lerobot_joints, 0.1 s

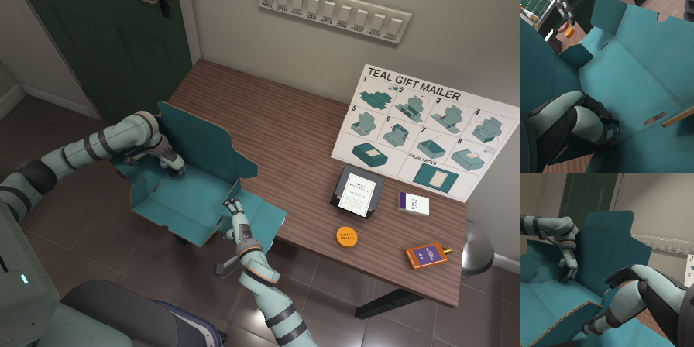R joints 16 60 -23 134 41 -31 66, 442 -131 882, 23 67 -70, 87 19 46, 70, tips 13 -2 105, 18 81 106, 3 81 105. L joints 63 34 -39 85 102 -102 -1, 541 96 812, -4 25 -97, -15 96 25, 0, tips 16 -32 103, 17 -42 102, 5 -42 102. Torso joints 181. Base. Camera 176 -321 1686, 46 17 -87, 37 -93 2
{"right_j1.pos": 16.4, "right_j2.pos": 60.2, "right_j3.pos": -23.5, "right_j4.pos": 133.9, "right_j5.pos": 40.8, "right_j6.pos": -31.3, "right_j7.pos": 66.2, "right_grip.pos": 87, "right_thumb_x.pos": 12.9, "right_thumb_y.pos": -1.9, "right_thumb_z.pos": 104.7, "right_index_x.pos": 18.1, "right_index_y.pos": 80.8, "right_index_z.pos": 105.5, "right_middle_x.pos": 3.5, "right_middle_y.pos": 81.0, "right_middle_z.pos": 105.2, "left_j1.pos": 62.8, "left_j2.pos": 34.5, "left_j3.pos": -39.5, "left_j4.pos": 84.9, "left_j5.pos": 101.8, "left_j6.pos": -101.9, "left_j7.pos": -1.0, "left_grip.pos": 0, "left_thumb_x.pos": 15.5, "left_thumb_y.pos": -32.4, "left_thumb_z.pos": 103.3, "left_index_x.pos": 17.3, "left_index_y.pos": -41.7, "left_index_z.pos": 102.1, "left_middle_x.pos": 4.6, "left_middle_y.pos": -42.5, "left_middle_z.pos": 102.5, "t1.pos": 181.1, "forward.pos": 0.0, "left.pos": 0.0, "turn_left.pos": 0.0}

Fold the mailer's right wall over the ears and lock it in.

{"right_j1.pos": 10.0, "right_j2.pos": 66.6, "right_j3.pos": -20.7, "right_j4.pos": 133.5, "right_j5.pos": 41.0, "right_j6.pos": -21.9, "right_j7.pos": 62.9, "right_grip.pos": 87, "right_thumb_x.pos": 13.3, "right_thumb_y.pos": -1.8, "right_thumb_z.pos": 105.0, "right_index_x.pos": 18.0, "right_index_y.pos": 80.2, "right_index_z.pos": 105.5, "right_middle_x.pos": 3.5, "right_middle_y.pos": 80.3, "right_middle_z.pos": 105.2, "left_j1.pos": 62.3, "left_j2.pos": 34.0, "left_j3.pos": -39.8, "left_j4.pos": 84.0, "left_j5.pos": 100.8, "left_j6.pos": -101.5, "left_j7.pos": -1.8, "left_grip.pos": 0, "left_thumb_x.pos": 17.7, "left_thumb_y.pos": -62.6, "left_thumb_z.pos": 86.0, "left_index_x.pos": 16.3, "left_index_y.pos": -28.3, "left_index_z.pos": 95.3, "left_middle_x.pos": 3.9, "left_middle_y.pos": -37.4, "left_middle_z.pos": 100.0, "t1.pos": 180.4, "forward.pos": -0.1, "left.pos": 0.0, "turn_left.pos": 0.0}
